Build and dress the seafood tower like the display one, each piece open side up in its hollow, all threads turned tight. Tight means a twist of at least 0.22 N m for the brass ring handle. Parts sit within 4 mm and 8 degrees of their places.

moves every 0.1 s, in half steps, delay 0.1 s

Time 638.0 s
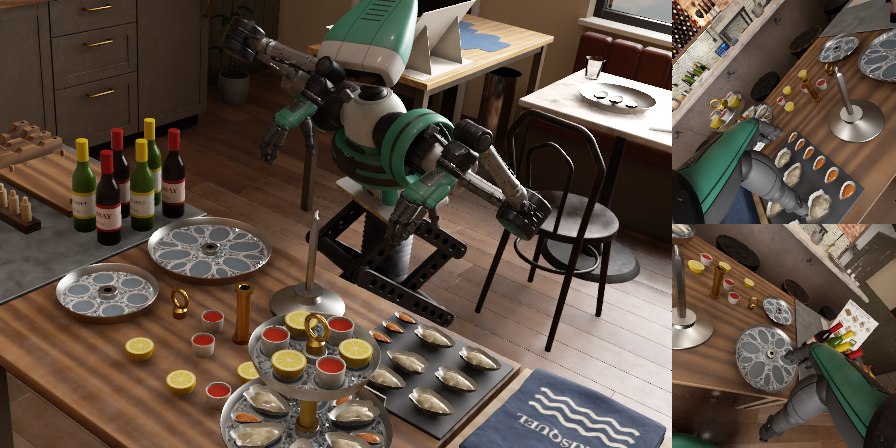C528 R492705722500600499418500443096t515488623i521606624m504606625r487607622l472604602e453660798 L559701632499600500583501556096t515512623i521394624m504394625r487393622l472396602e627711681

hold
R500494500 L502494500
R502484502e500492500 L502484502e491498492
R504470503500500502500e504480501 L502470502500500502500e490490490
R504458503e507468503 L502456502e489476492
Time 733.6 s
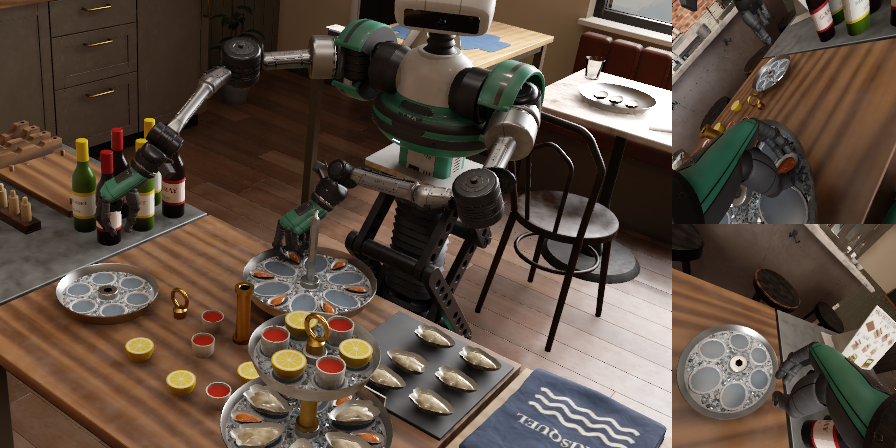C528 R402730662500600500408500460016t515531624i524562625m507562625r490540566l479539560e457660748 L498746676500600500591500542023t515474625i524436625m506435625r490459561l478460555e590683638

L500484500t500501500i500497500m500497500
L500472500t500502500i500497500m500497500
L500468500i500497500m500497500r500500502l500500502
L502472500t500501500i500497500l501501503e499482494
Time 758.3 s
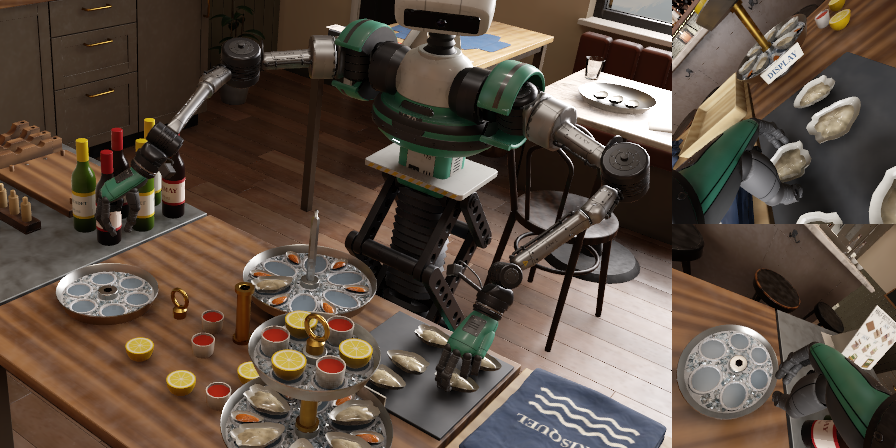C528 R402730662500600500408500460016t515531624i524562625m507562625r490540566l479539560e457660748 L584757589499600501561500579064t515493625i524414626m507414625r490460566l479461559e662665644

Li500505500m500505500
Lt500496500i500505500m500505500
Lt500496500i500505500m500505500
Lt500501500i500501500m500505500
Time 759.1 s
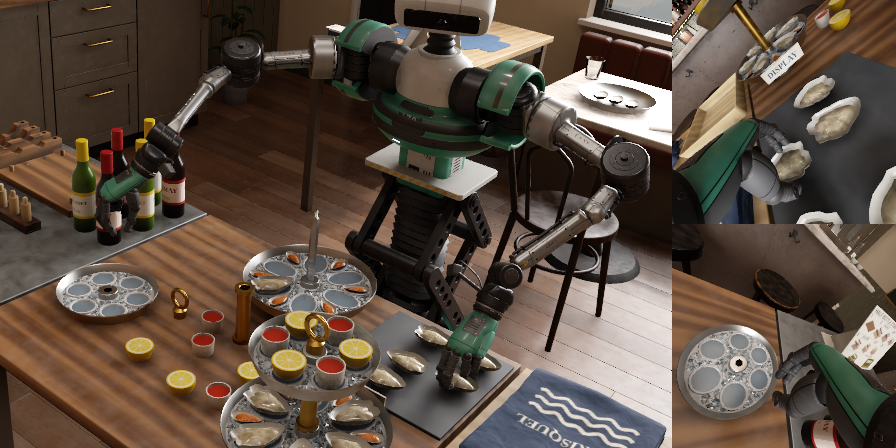C528 R402730662500600500408500460016t515531624i524562625m507562625r490540566l479539560e457660748 L584757589499600501561500579051t515488624i523422625m507423625r490460566l479461559e663665644

Li500503500m499502500l500500497
Lt500495500r500500497
Lm500503500r500500497l500499498
Lr500499498
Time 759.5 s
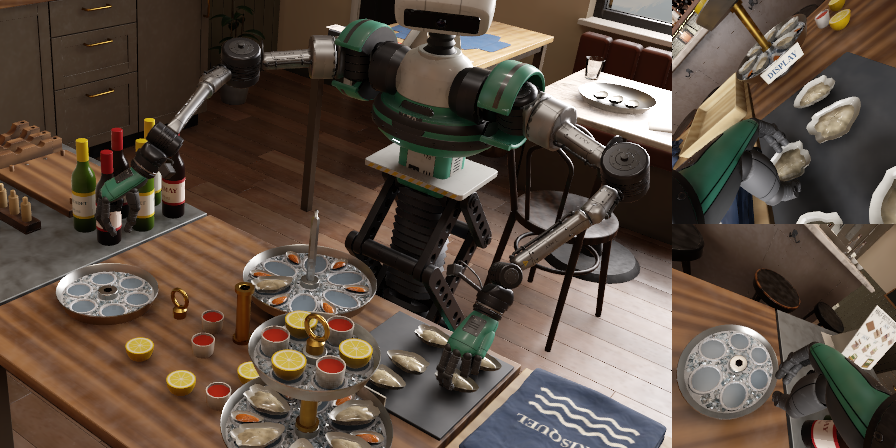C528 R402730662500600500408500460016t515531624i524562625m507562625r490540566l479539560e457660748 L584757589499600501561500579049t515487624i524422626m506424626r490460562l478460556e663665644

hold
L500488502
L498468502500502500500
L484448507498514500500
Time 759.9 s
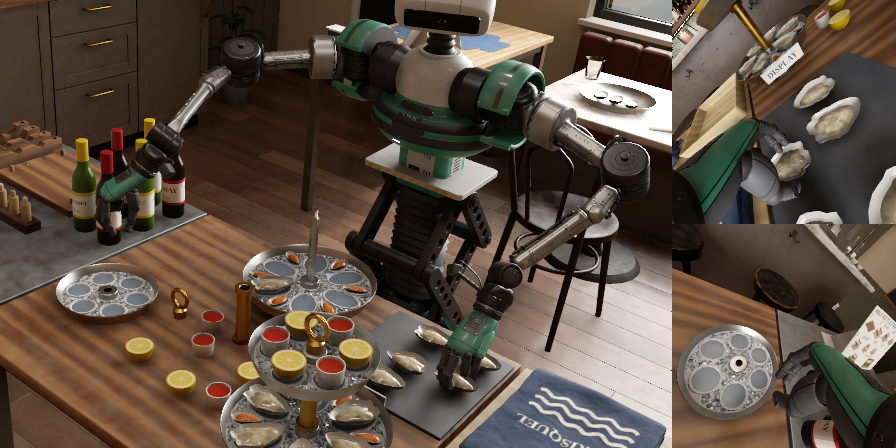C528 R402730662500600500408500460016t515531624i524562625m507562625r490540566l479539560e457660748 L584756589499600501561500579049t515487624i524422626m507424626r490459561l478460555e663664645

L460438519500532500500m500502499r500499499l501500499
L441438530500546500500
L432440534500554500500
L432448538500556498500
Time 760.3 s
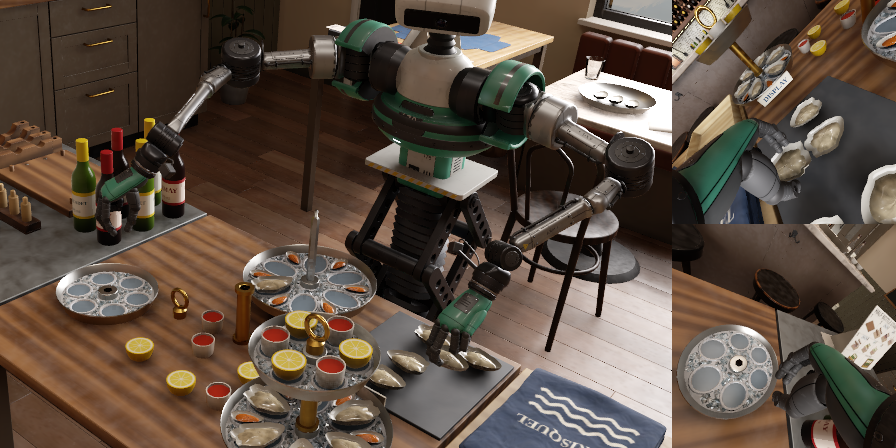C528 R402730662500600500408500460016t515531624i524562625m507562625r490540566l479539560e457660748 L575743593500600500579500562049t515487624i524422626m507424625r490458560l479460554e663662644

L433456544502558500500e474494479
L435466551502558500500
L438474555500556500500
L439484564500556500500
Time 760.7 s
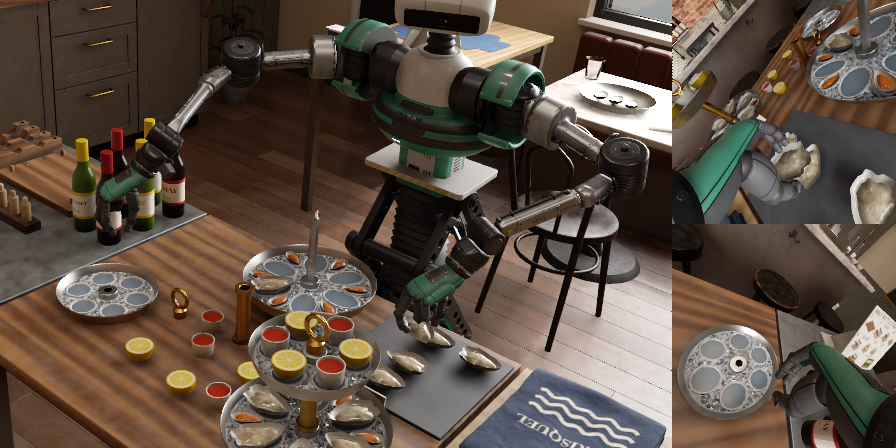C528 R402730662500600500408500460016t515531624i524562625m507562625r490540566l479539560e457660748 L559734605501600500598499519049t515487624i524422626m507424625r490458560l479460554e657662639

L442490568502558500500
L444494571502558500500
L443496573500556502500
L445498575500556502500e444506475
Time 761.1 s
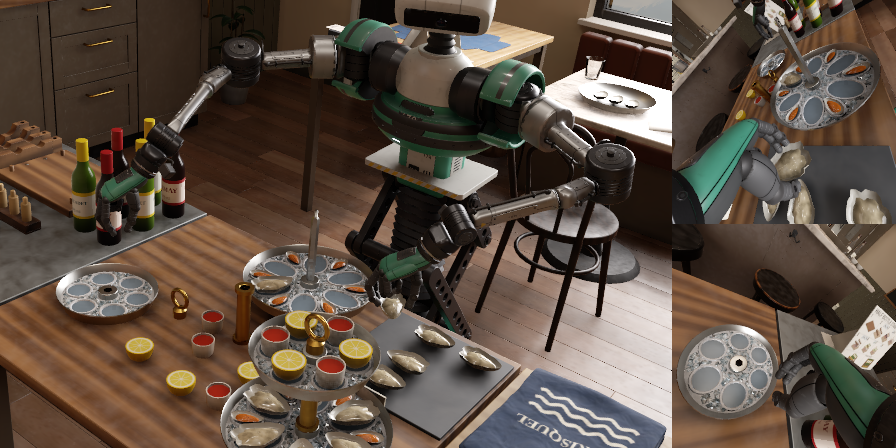C528 R402730662500600500408500460016t515531624i524562625m507562625r490540566l479539560e457660748 L547732620500600500597499477049t515487624i524422626m507424625r490458560l479460554e647664634

L448500578502556500500e439508476
L452498578500556500500
L458498582500556500500
L465498585500556500500
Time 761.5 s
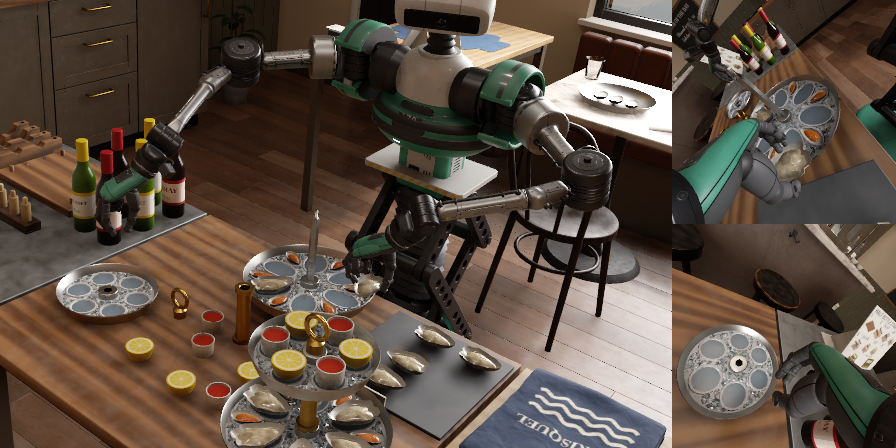C528 R402730662500600500408500460016t515531624i524562625m507562625r490540566l479539560e457660748 L537733637501600499579499439049t515487624i524422626m507424625r490458560l479460554e634667630

L473498588502556500500
L479500588502554500500t499495500
L484506584500552500500e440508495
L489518567500540500500
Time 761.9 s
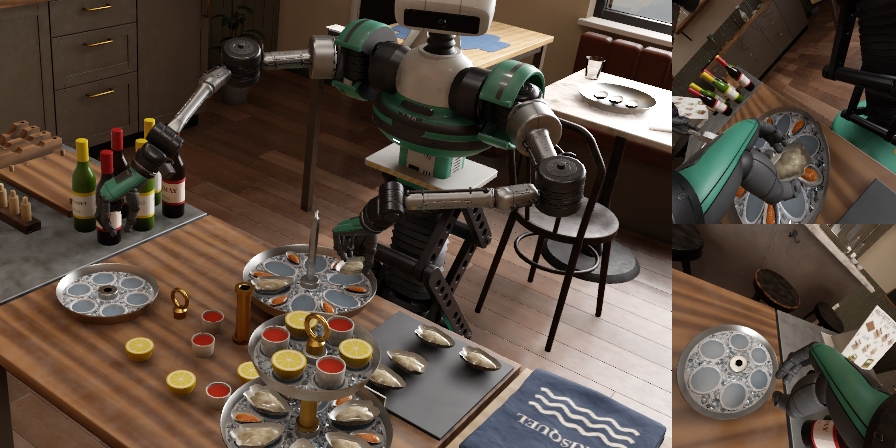C528 R402730662500600500408500460016t515531624i524562625m507562625r490540566l479539560e457660748 L532733653500600500553499415049t514487624i524422626m507424625r490458560l479460554e622670628

L495532536500522500500
L500530512
L500516502
L500504500500500500500
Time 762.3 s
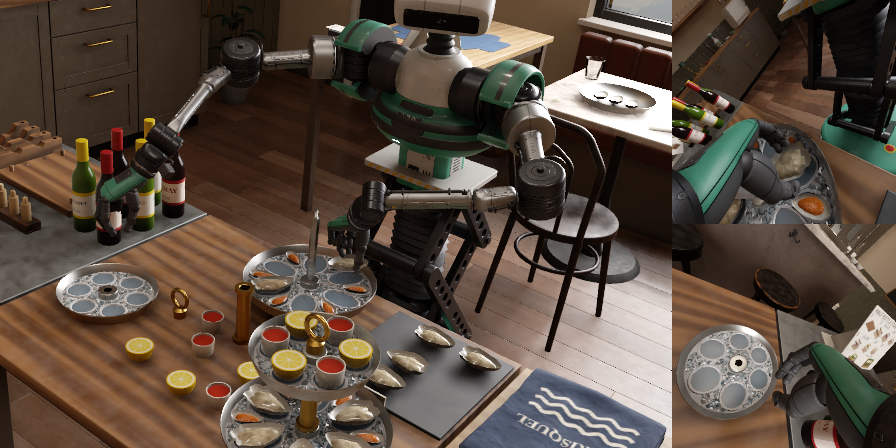C528 R402731662500600500408500460016t515531624i524562625m507562625r490540566l479539560e457660748 L531738661501600499539499408049t514487625i524423626m507424625r490458560l479460554e617672629

L500498500
hold
hold
Lt501495500
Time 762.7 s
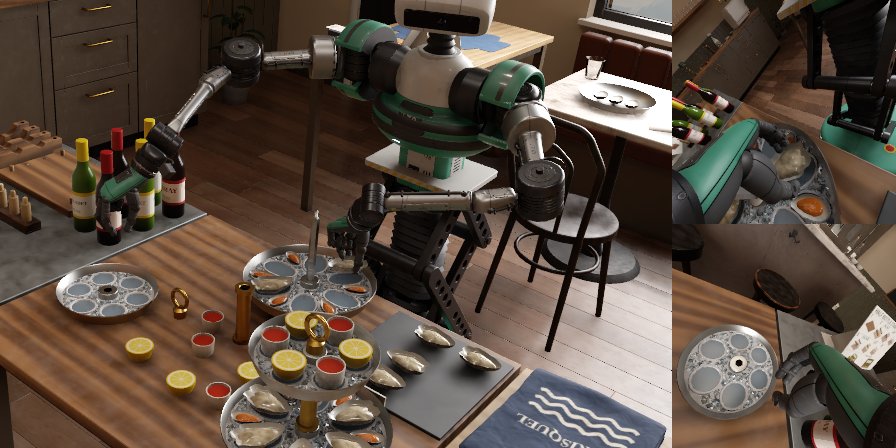C528 R402730662500600500408500460016t515531624i524562625m507562625r490540566l479539560e457660748 L531738661501600499539499408049t514487625i524423626m507424625r490458560l479460554e617672629

hold
hold
L500504498
L500508498502498500500
L502514498502496500500
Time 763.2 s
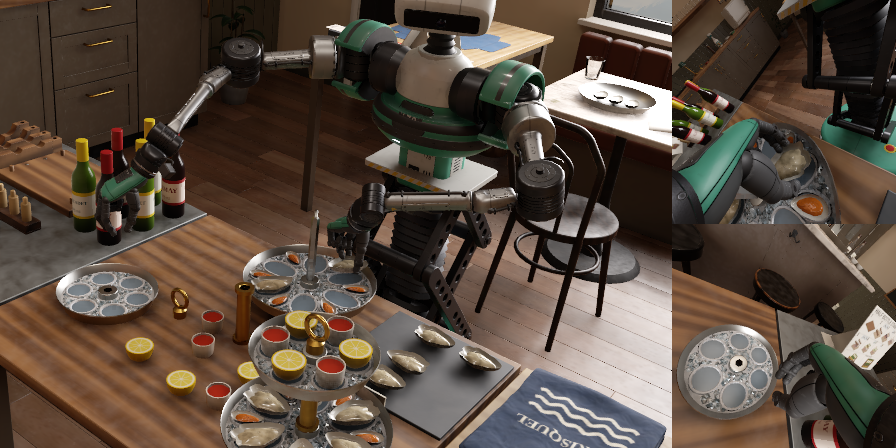C528 R402730662500600500408500460016t515531624i524562625m507562625r490540566l479539560e457660748 L531739660501600499540499408049t514487625i524422626m507424625r490458560l479460554e617673629

L502516498
L502518498500498502500
L500516500
L500512500
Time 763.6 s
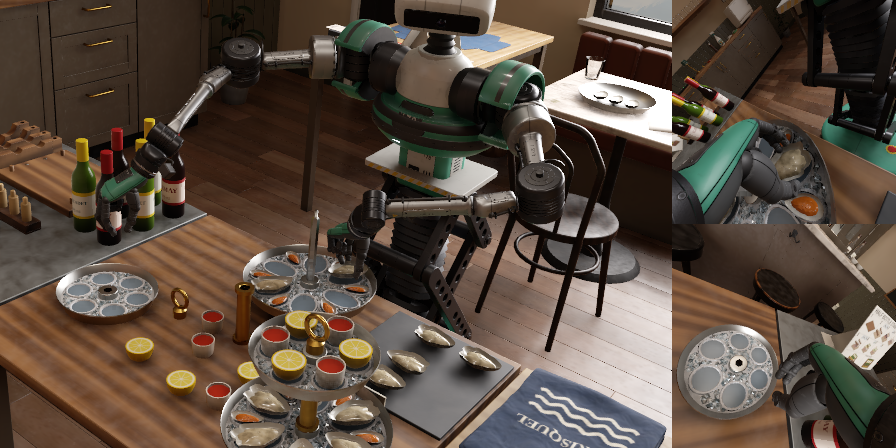C528 R402730662500600500408500460016t515531624i524562625m507562625r490540566l479539560e457660748 L531743660500600500541500409049t514487625i524422626m507424625r490458560l479460554e618674629

L500508500
hold
hold
Lt501494499i500504499
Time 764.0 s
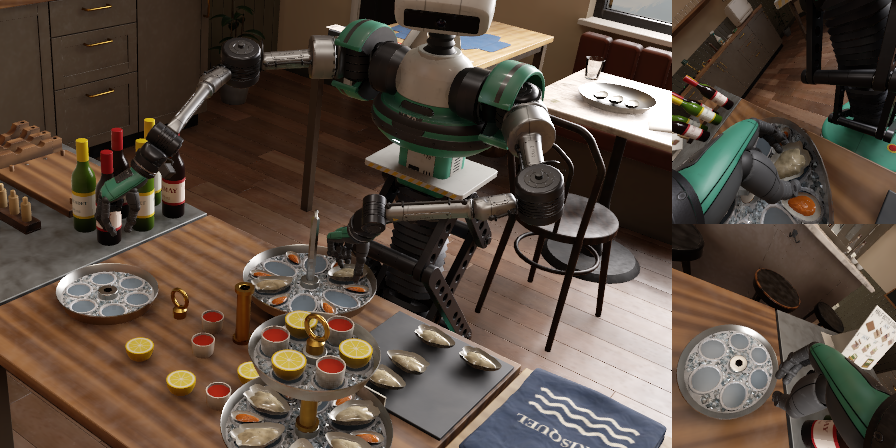C528 R402730662500600500408500460016t515531624i524562625m507562625r490540566l479539560e457660748 L531744660500600500541500409048t514487625i524423626m507424625r490458560l479460554e618675629

hold
Lt501496500i500502500
Lt500499500i500501500m500501500
L500498502t500501500i500499500m500499500
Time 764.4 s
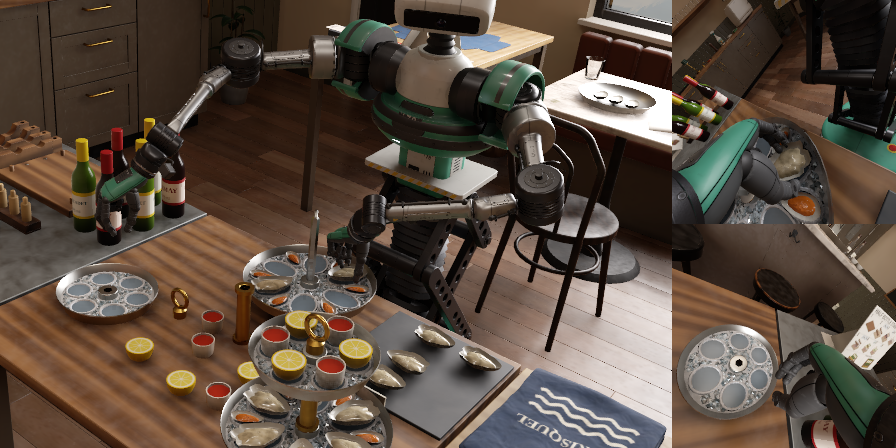C528 R402730662500600500408500460016t515531624i524562625m507562625r490540566l479539560e457660748 L531744660500600500541500409048t515487624i524423625m507424625r490458560l479460554e618675630

Lt500501500i500498500m500498500
L500494500t500502500i500497500m500497500
L500484500t500503500i500497500m500497500
L500474500
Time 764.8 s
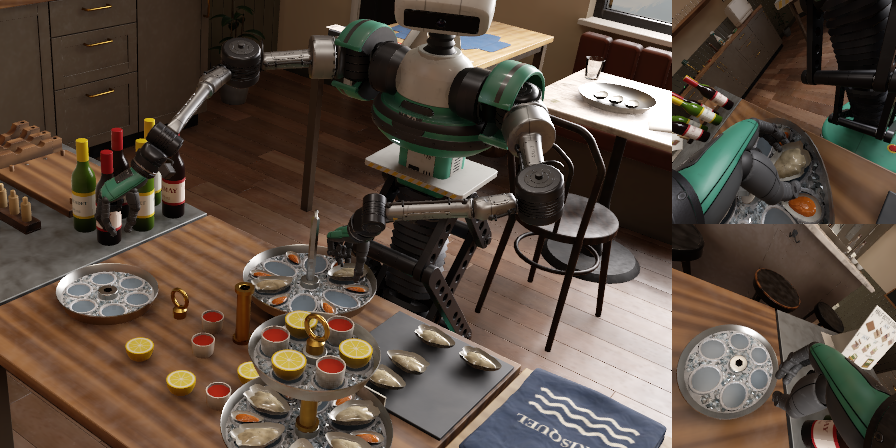C528 R402730662500600500408500460016t515531624i524562625m507562625r490540566l479539560e457660748 L531742660500600500541500409055t514490624i524420625m507421625r490458560l479460554e618674629

L500472500t500499500i500498500m500497500r500500502l500500502
L500474500r500502503e501484496
L500484500r500502503
Lr500501503l500500502
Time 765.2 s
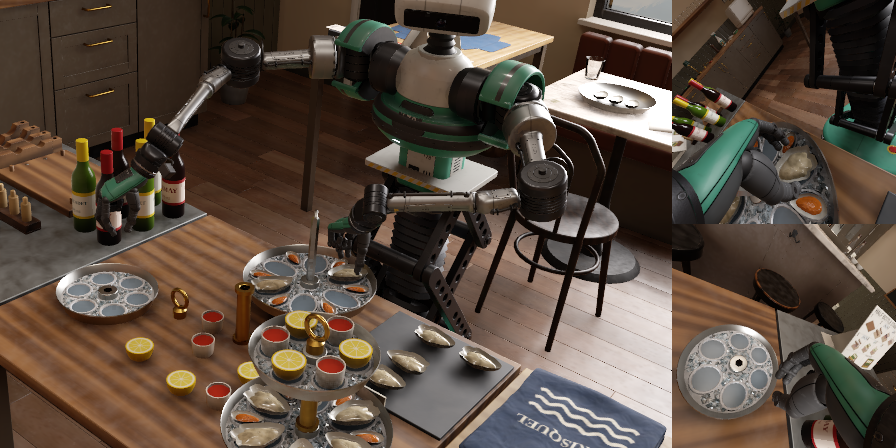C528 R402730662500600500408500460016t515531624i524562625m507562625r490540566l479539560e457660748 L531738660500600500541500409055t514489624i524419625m507418625r490460563l479460556e619672629

hold
Lr500500502l500500502
hold
Ll500501501
hold
Ll500501501
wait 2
L517498487500510500500t500504500i500495500m500495500
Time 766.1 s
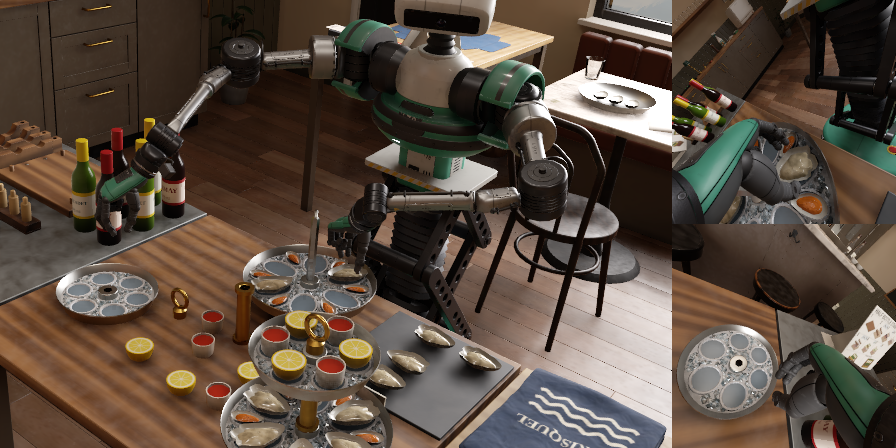C528 R402730662500600500408500460016t515531624i524562625m507562625r490540566l479539560e457660748 L531738660500600500541500409056t515489624i524418625m507418625r491460566l478461559e619672629

L538498473500522500500
L557498456500536498500
L572498444500546498500
L579498438502552500500e524488501
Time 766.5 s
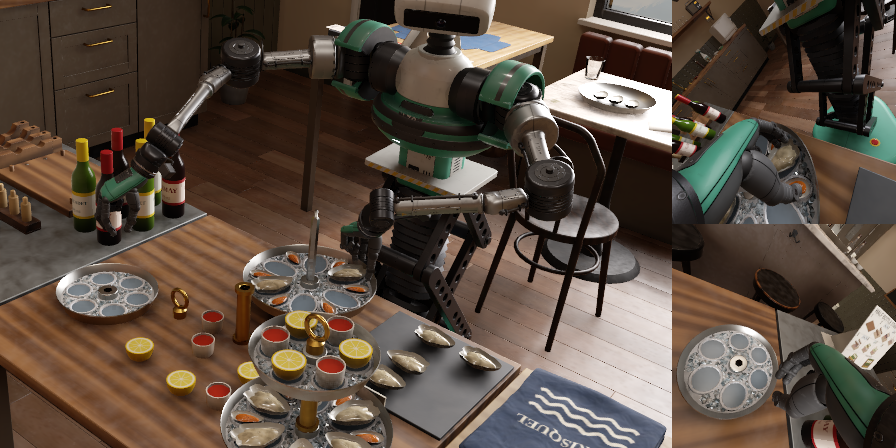C528 R402730662500600500408500460016t515531624i524562625m507562625r490540566l479539560e457660748 L542738651500600500518500402064t514492624i524414625m507414625r491460566l478461559e623671629

L583500437502554500500e522484500
L583500437500554498500
L583504437498556498500
L583512437498556498500
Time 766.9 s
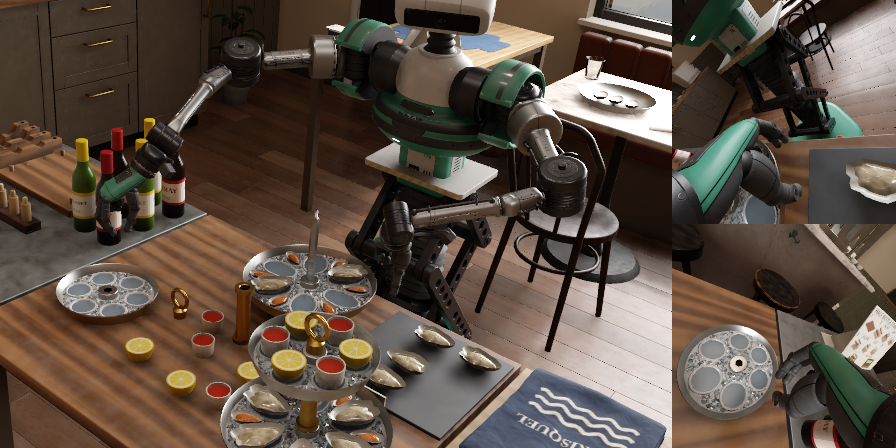C528 R402730662500600500408500460016t515531624i524562625m507562625r490540566l479539560e457660748 L560738638499600500479500402064t514492624i524414625m507414625r491460566l478461559e629669629

L581522438500556498500
L574538445500552498500e508498502
L562548453498546498500
L539548469498530498500
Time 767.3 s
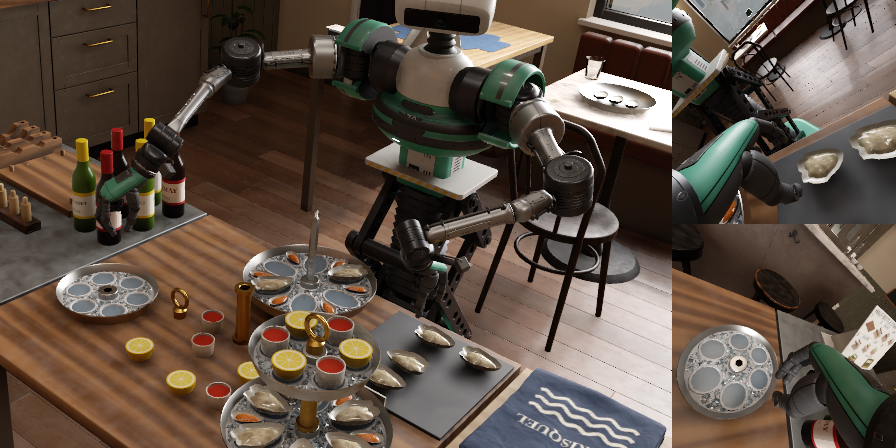C528 R402730662500600500408500460016t515531624i524562625m507562625r490540566l479539560e457659748 L575745626500600500444500417064t514492624i524414625m507414625r491460566l478461559e631669630

L519542487498514498500
L505526497498506500500
hold
L500500500500500500500
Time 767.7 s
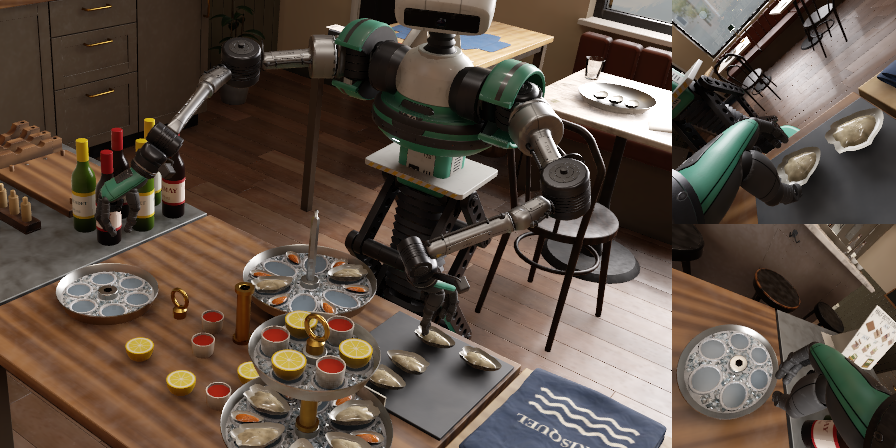C528 R402730662500600500408500460016t515531624i524562625m507562625r490540566l479539560e457660748 L577751624500600500439500421064t514492624i524414625m507414625r491460566l478461559e630671630

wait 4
L500506500
L500514500500498500500
L500522500
L500524500
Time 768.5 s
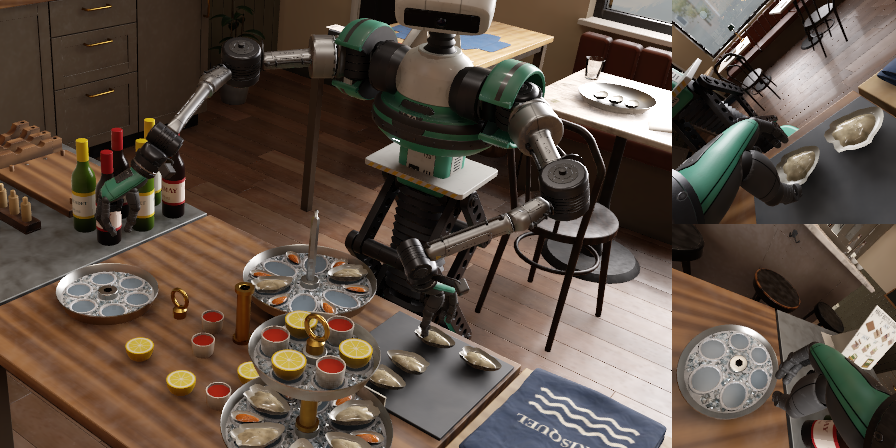C528 R402730662500600500408500460016t515531624i524562625m507562625r490540566l479539560e457660748 L577753624501600500440500420064t514492624i524414625m507414625r491460566l478461559e629672630

L500522500
L500516502
L500508502
hold
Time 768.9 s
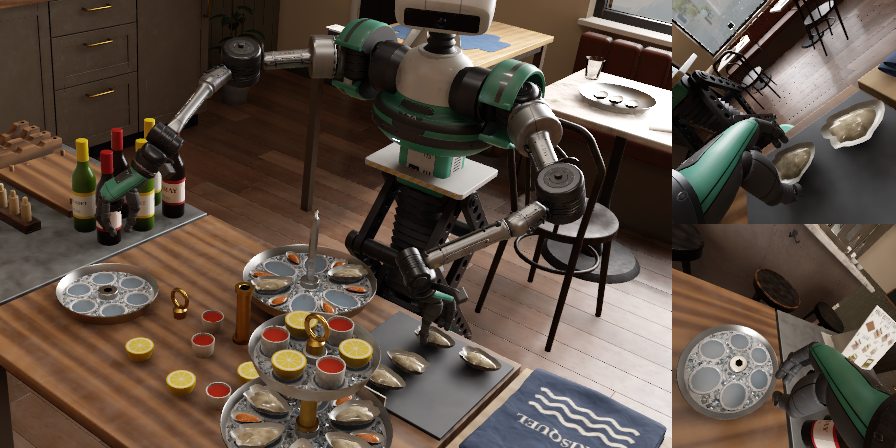C528 R402730662500600500408500460016t515531624i524562625m507562625r490540566l479539560e457660748 L577757624501600500440500420064t514492624i524414625m507414625r491460566l478461559e628674630

hold
Lt501497500i500503500m500503500
Lt501495500i500505500m500505500
Lt500495500i500505500
Lt500495500i500505500m500505500
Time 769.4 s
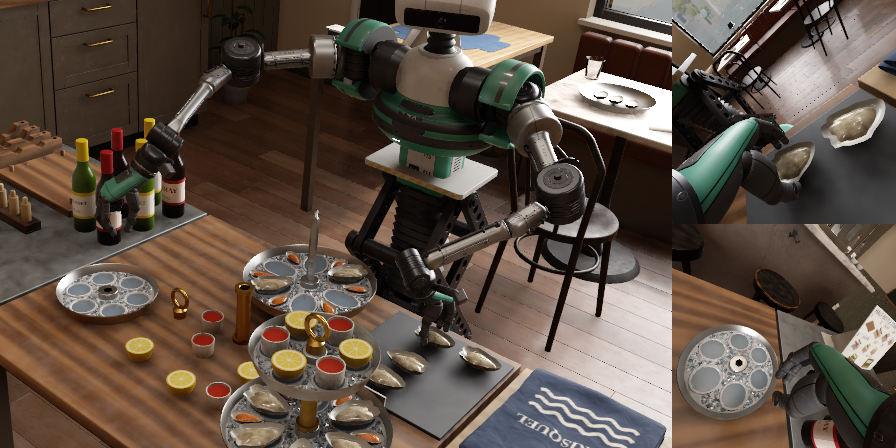C528 R402730662500600500408500460016t515531624i524562625m507562625r490540566l479539560e457660748 L577757624500600500440500420055t515488624i524418625m507418625r491460566l478461559e628674630

Lt500496500i500505500m500505500
Lt500496500i500505500m500505500
Lt500499500i500501500m499500500
Lt500495500i499501500m500501500r500499499l501500499
Lr500500497l501500497
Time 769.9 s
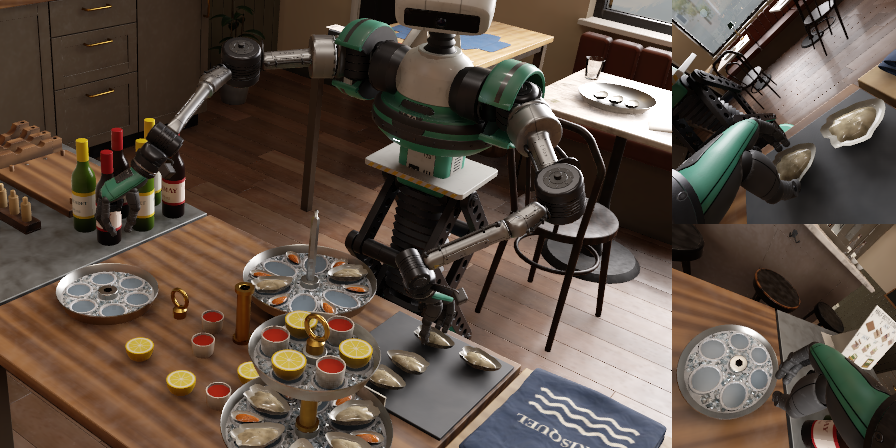C528 R402730662500600500408500460016t515531624i524562625m507562625r490540566l479539560e457660748 L577757624500600500440500420051t515486625i524421625m506421625r491460565l479461559e628674630

Lt500494500i500503500m500503500
Lr500500497l500500497
Lm500503499
Lr499499498l500499498
L500496500
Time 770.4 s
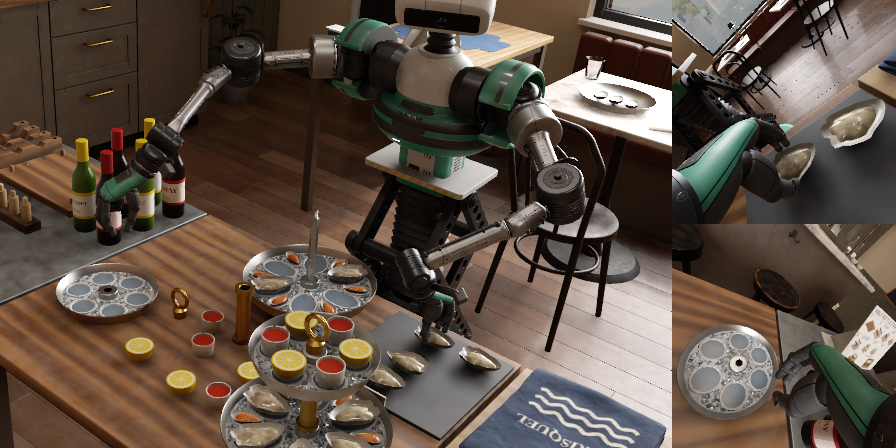C528 R402730662500600500408500460016t515531624i524562625m507562625r490540566l479539560e457660748 L577757624500600500440500420049t515485625i524422626m507421625r491460562l479461555e628674630

L500478502
L497456507498502502500
L486438530500512502500
L475432554500524500500e495474493
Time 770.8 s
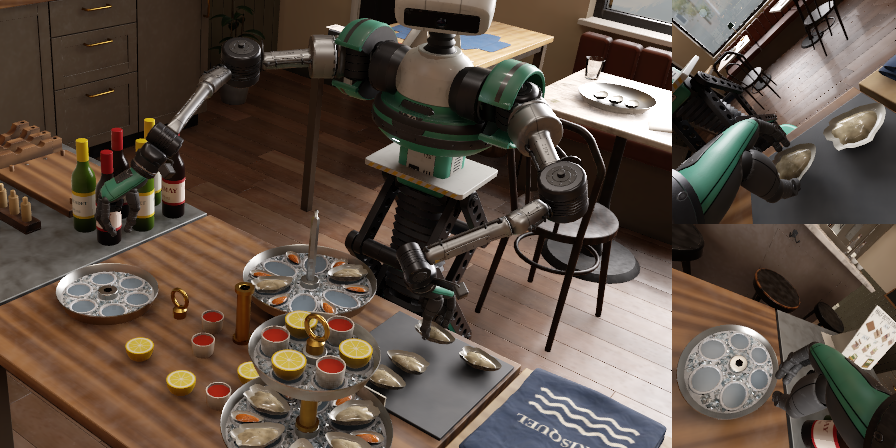C528 R402730662500600500408500460016t515531624i524562625m507562625r490540566l479539560e457660748 L576751625500600499438499421049t515485625i524422626m507422625r490459561l479460555e630671630

L466432571500530498500
L459438576500534498500
L448450578500536500500
L438462578500536500500
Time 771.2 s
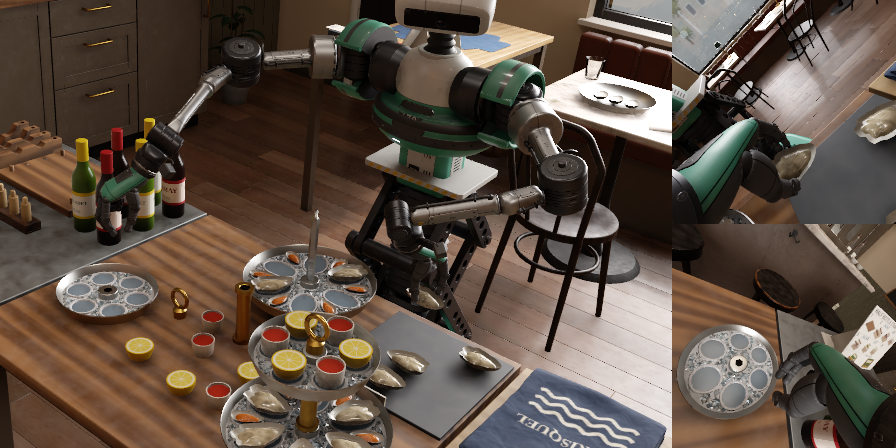C528 R402730662500600500408500460016t515531624i524562625m507562625r490540566l479539560e457660748 L569737641500600499422499438049t515485625i524422626m507422625r490459561l479460555e624668628

L429476574500536500500e405488496
L421486570502536500500e390474501
L416492567502536500500e382470512
L414496565500534500500e381482524
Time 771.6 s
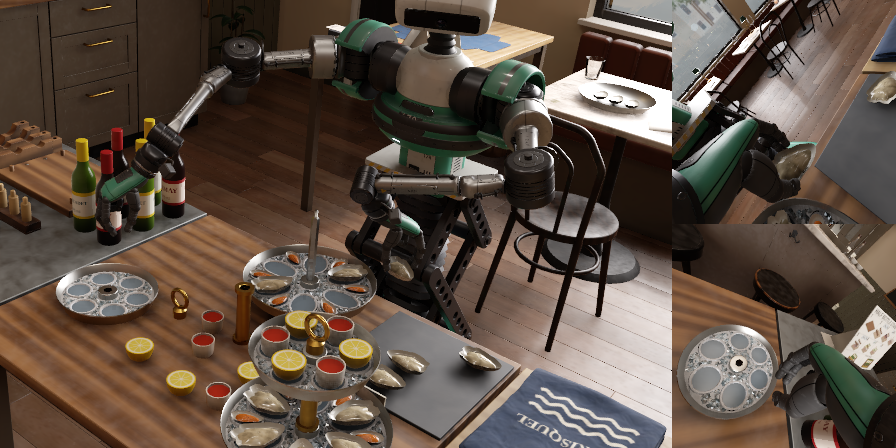C528 R402730662500600500408500460016t515531624i524562625m507562625r490540566l479539560e457660748 L553733656500600499408500461049t515485625i524422626m507422625r490459561l479460555e601664629

L411498560500534500500e383484537
L408498554500534500500e387480548
L404498543500536502500e393486557
L400500534500536502500e402498565
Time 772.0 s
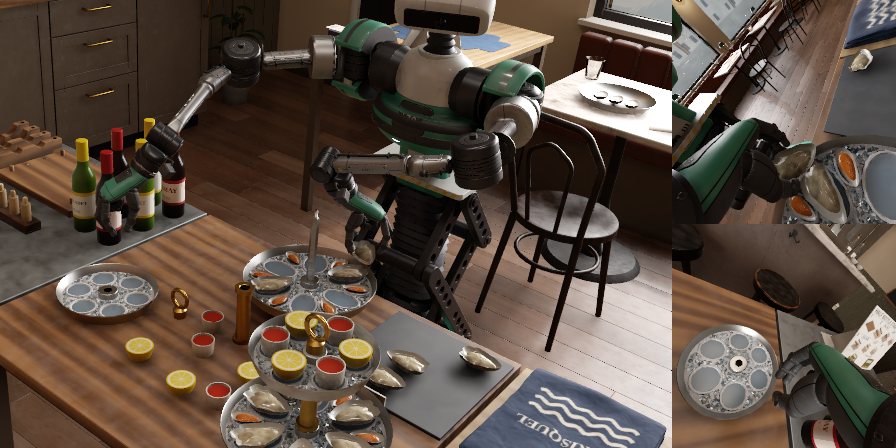C528 R402730662500600500408500460016t515531624i524562625m507562625r490540566l479539560e457660748 L533733668500600499401500486049t515485625i524422626m507422625r490459561l479460555e576660639

L401504526500534502500e416520567
L409512517500530502500e437542565
L441526509500518502500e462550548
L475534501500508502500e487544526
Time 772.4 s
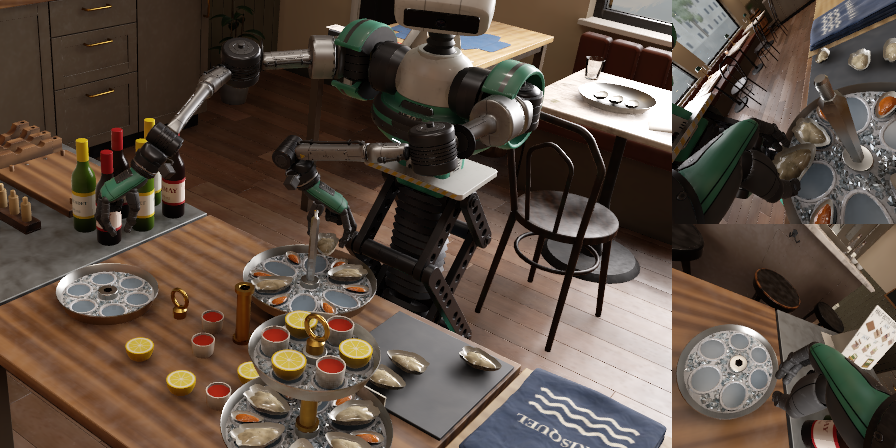C528 R402730662500600500408500460016t515531624i524562625m507562625r490540566l479539560e457660748 L513735674500600499400500510049t515485625i524422626m507422625r490459561l479460555e562667653

L496526499t501495499r500499499e500528508
hold
hold
hold
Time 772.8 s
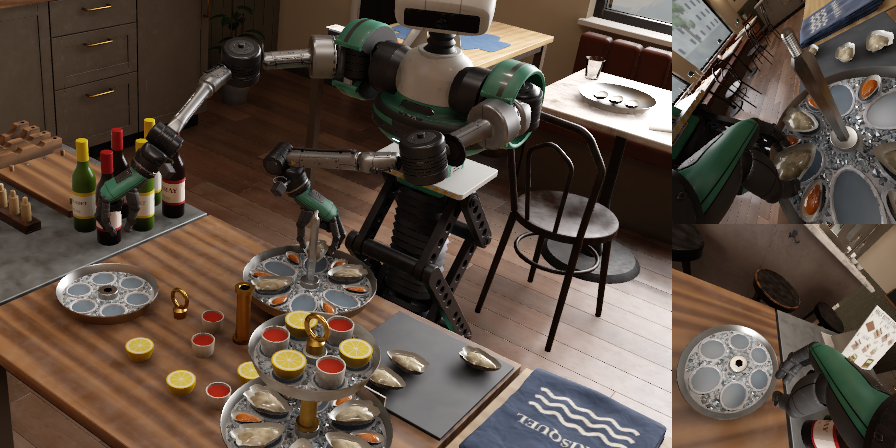C528 R402730662500600500408500460016t515531624i524562625m507562625r490540566l479539560e457660748 L512739674499600499401499511049t515485624i524422626m507422625r490459560l479460554e562671654

hold
hold
hold
L500504498
L500512498e499518504
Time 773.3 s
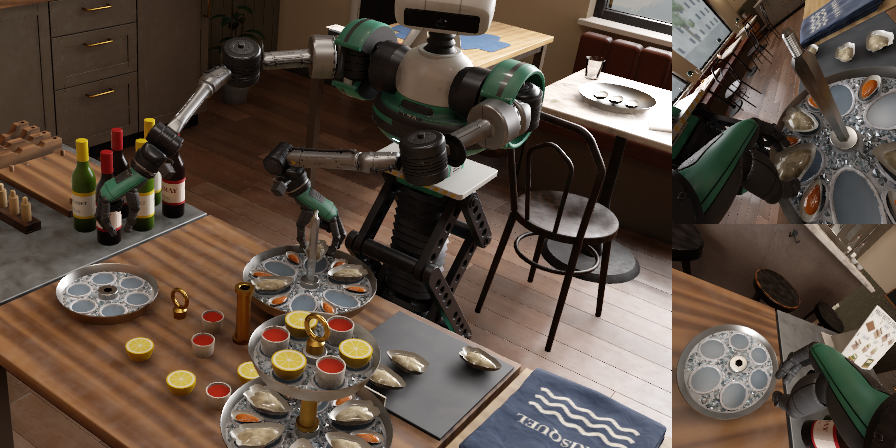C528 R402730662500600500408500460016t515531624i524562625m507562625r490540566l479539560e457660748 L512739674499600499401499511049t515485624i524422626m507422625r490459560l479460554e562671654

L500518500500502498500e503526507
L500520500e500524508
L500518500
L500512500
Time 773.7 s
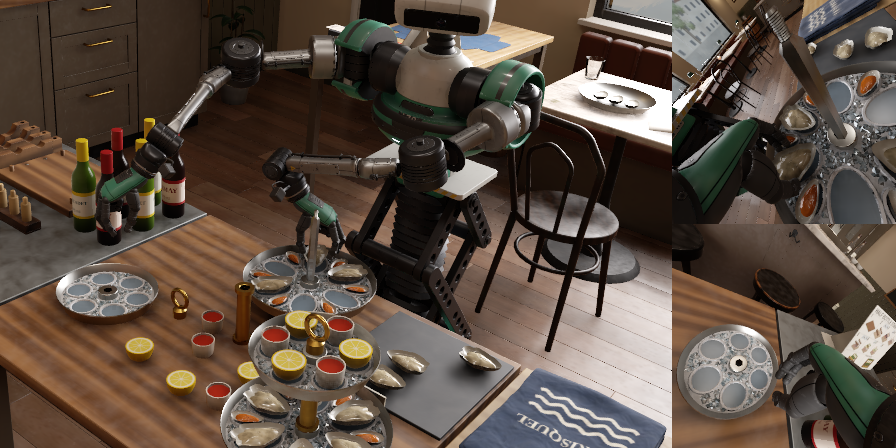C528 R402731662500600500408500460016t515531624i524562625m507562625r490540566l479539560e457660748 L512743673500600499401500511049t515485624i524422626m507422625r490459560l479460554e562676655

L500506500
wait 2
Lt500496500m500501500
L502498500t500499500i500501500
Lt500501500i500499500m500499500
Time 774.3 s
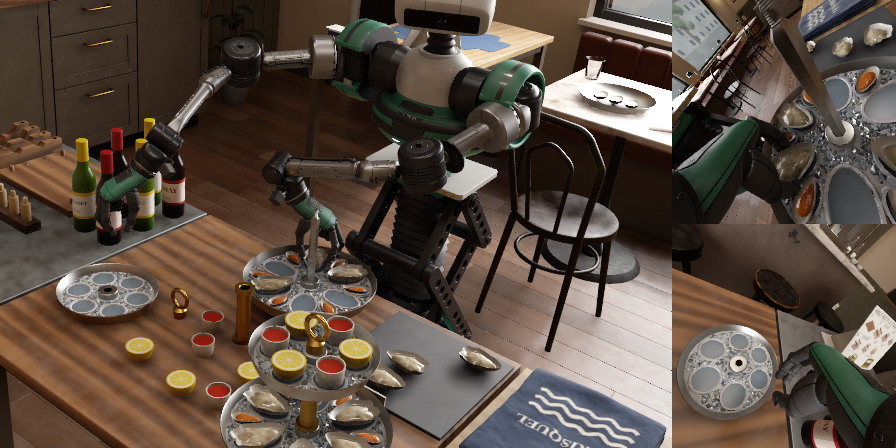C528 R402730662500600500408500460016t515531624i524562625m507562625r490540566l479539560e457660748 L512744673500600499401500512049t515485624i524422626m507421625r490459560l479460554e562676655

L500494500t500501500i500498500
L500484500t500502500i500498500m500498500
L500476500t500502500i500498500m500498500
L500474500i500498500r500500502l500500502
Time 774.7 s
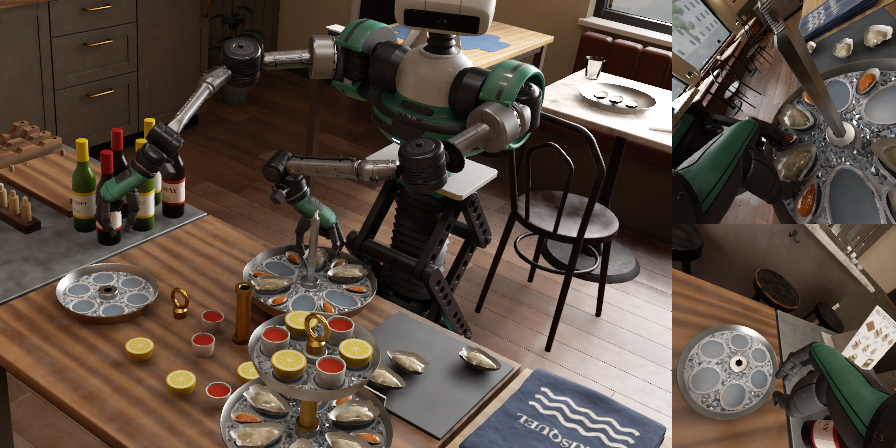C528 R402730662500600500408500460016t515531624i524562625m507562625r490540566l479539560e457660748 L512741673500600499401500512053t515488624i524420626m507419625r490459560l479460554e562675654

L500474500l500501502
Lr500500503l501502503
L500494500l501501503
Lr500500502
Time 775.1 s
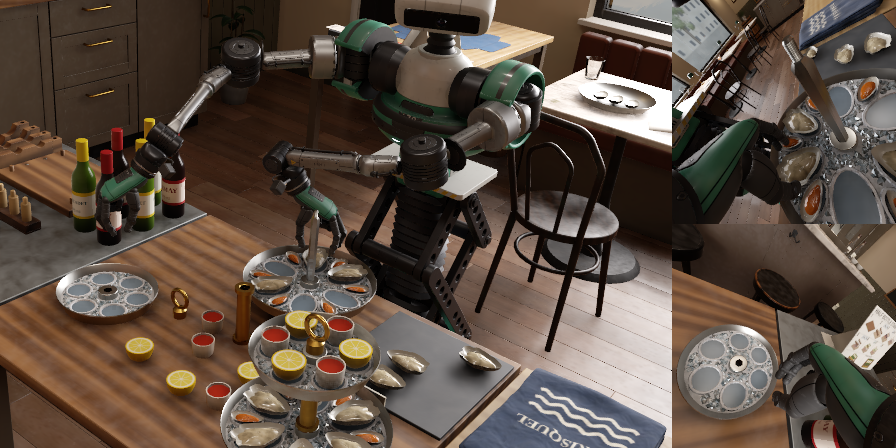C528 R402730662500600500408500460016t515531624i524562625m507562625r490540566l479539560e457660748 L512738673500600499401500512055t515488624i524418626m507419625r490459563l479461558e563673654

Lr500500502
Ll500500501
Lr500501501
Lr500501501
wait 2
L519494487t500504500i499495500m500495500
L540488471e535478458
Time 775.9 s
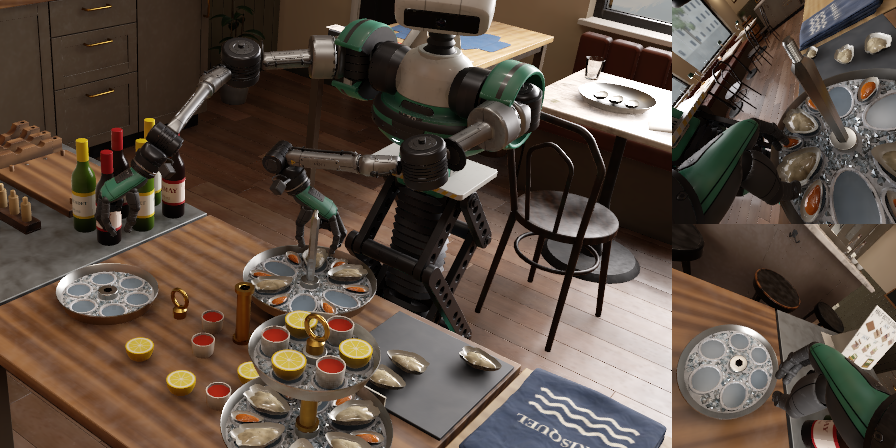C528 R402731662500600500408500460016t515531624i524562625m507562625r490540566l479539560e457660748 L513737672500600499401500512057t515489624i524417626m507417625r490460566l479461559e564673652

L562482455502498500500i500497500e548452440
L576478443e557430436
L586478435500490498500e569432438
L590480434500480498500e580438444
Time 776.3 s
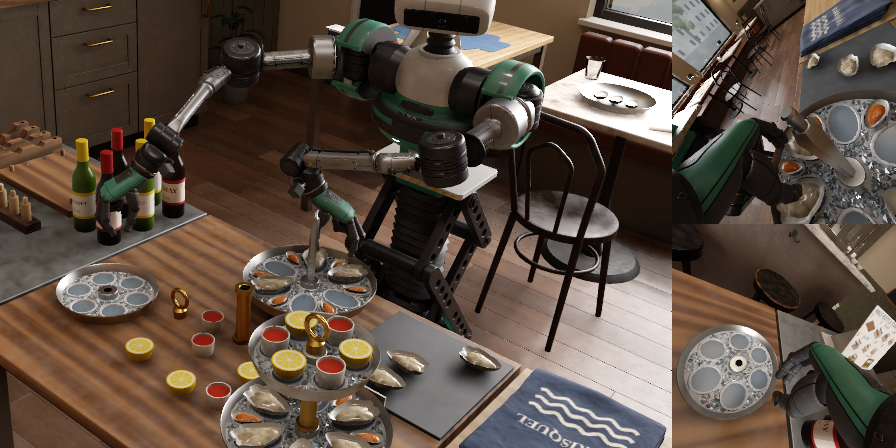C528 R402730662500600500408500460016t515531624i524562625m507562625r490540566l479539560e457660748 L526734663499600499401499510063t515492624i524414626m507414625r490460566l479461559e576661639

L590486434500468498500e587458451
L590490434502458498500e596478457
L590496434502450498500e605492463
L590498432500444500500e607496472
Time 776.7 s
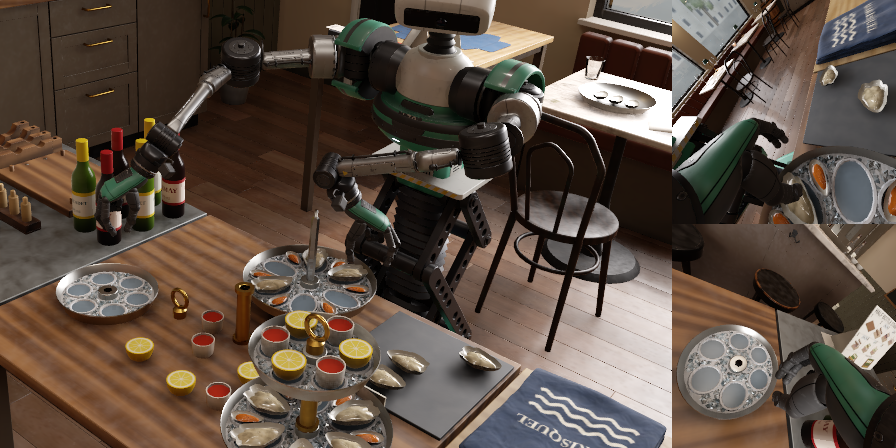C528 R402731662500600500408500460016t515531624i524562625m507562625r490540566l479539560e457660748 L547731647500600500402500479063t515492624i524414626m507414625r490460566l479461559e597655630

L588498433500442500500e612498481
L588498433500442498500e608500490
L590502434500444498500e600502499
L588508435500450498500e595502506
